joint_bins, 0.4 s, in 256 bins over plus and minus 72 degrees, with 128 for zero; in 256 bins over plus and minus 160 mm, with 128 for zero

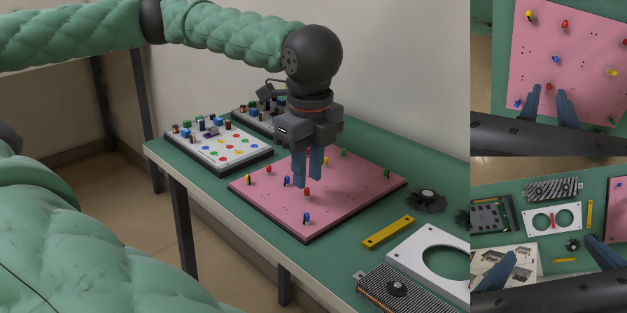R joints 63 86 -36 111 -82 115 -154, 560 -624 247, 0 0 -100, 0 100 0, 110. L joints 89 -3 -87 99 88 -93 6, 554 -321 44, 0 0 -100, 100 -10 0, 26. Torso joints 484. Base. Camera 47 -723 459, 57 65 -50, 73 -68 -5

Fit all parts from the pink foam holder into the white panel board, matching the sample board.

128 128 128 128 128 128 128 255 126 128 126 128 126 129 128 60 128 128 128 128
